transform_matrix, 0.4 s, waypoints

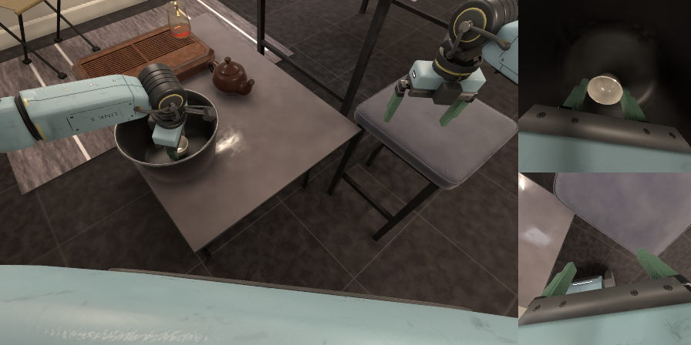R 534 -289 154, 0 0 -100, 0 -100 0, 110. L 490 259 43, 15 17 -97, -99 2 -14, 57. Camera 90 7 579, 53 6 -85, 10 -99 0
right matrix: 1.000 0.000 0.000 0.534 0.000 -1.000 0.000 -0.289 0.000 0.000 -1.000 0.154; gripper: 0.110
left matrix: 0.009 -0.989 0.145 0.490 -0.985 0.016 0.170 0.259 -0.171 -0.145 -0.975 0.043; gripper: 0.057

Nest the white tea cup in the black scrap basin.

left matrix: 0.009 -0.989 0.145 0.490 -0.985 0.016 0.170 0.260 -0.171 -0.145 -0.975 0.039; gripper: 0.051
